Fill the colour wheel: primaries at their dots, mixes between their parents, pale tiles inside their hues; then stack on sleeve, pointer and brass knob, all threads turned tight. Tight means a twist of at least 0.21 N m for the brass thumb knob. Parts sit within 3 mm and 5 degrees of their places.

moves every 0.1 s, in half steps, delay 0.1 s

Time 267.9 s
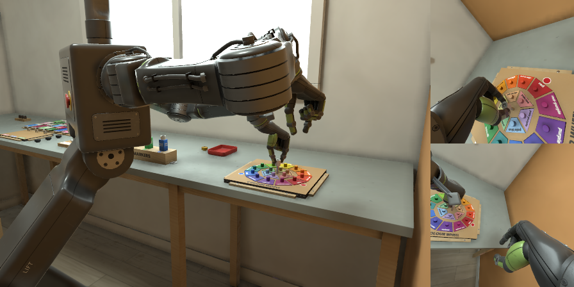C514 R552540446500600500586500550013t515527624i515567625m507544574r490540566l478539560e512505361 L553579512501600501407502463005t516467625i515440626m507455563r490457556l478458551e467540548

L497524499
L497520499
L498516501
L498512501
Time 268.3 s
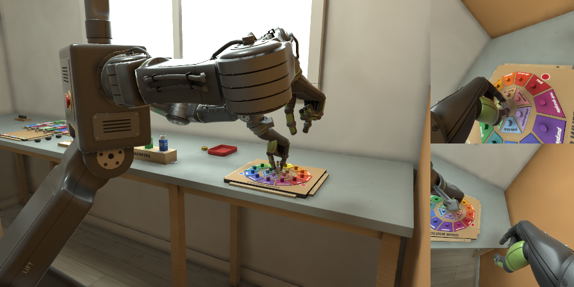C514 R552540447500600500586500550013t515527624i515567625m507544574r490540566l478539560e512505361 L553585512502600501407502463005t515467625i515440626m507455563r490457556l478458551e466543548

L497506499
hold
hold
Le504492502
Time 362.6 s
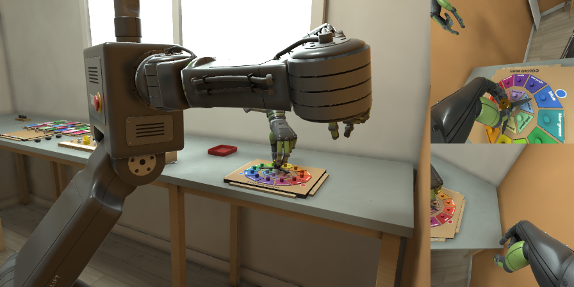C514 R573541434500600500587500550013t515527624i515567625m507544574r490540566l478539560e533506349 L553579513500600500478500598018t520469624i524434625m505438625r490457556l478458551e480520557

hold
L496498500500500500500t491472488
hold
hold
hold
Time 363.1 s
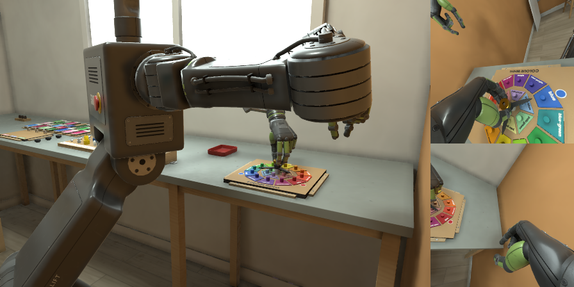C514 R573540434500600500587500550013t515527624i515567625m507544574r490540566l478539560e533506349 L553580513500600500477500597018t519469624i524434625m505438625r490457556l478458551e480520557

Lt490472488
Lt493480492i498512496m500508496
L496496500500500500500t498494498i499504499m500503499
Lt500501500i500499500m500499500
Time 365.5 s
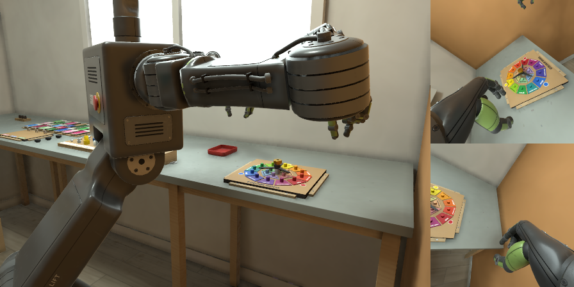C514 R573540434500600500587500550013t515527624i515567625m507544574r490540566l478539560e533506349 L522545551500600500409500541050t515486624i524421625m506421625r490459566l478461559e427500580

hold
hold
L497498499
hold
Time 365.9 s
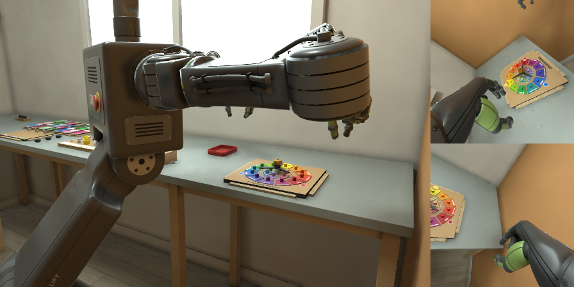C514 R573540434500600500587500550013t515527624i515567625m507544574r490540566l478539560e533506349 L522545550500600500409500541050t515486624i524421625m506421625r490459566l478461559e427500580

hold
hold
hold
hold
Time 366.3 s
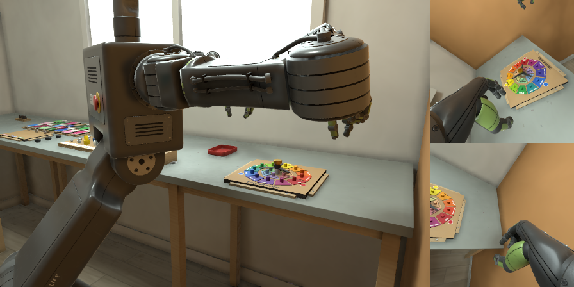C514 R573540434500600500587500550013t515527624i515567625m507544574r490540566l478539560e533506349 L521545550500600500409500541050t515486624i524421625m506421625r490459566l478461559e427500580

done
